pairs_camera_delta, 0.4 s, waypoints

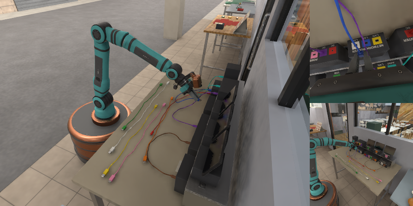R 267 -32 1183, 66 73 17, 42 -54 73, 15. Camera 783, 1 -80 -60

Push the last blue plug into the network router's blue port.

position x=+15 y=+27 z=+14 rotation rx=-0.1 ry=+0.1 rz=+1.0 grip=-15
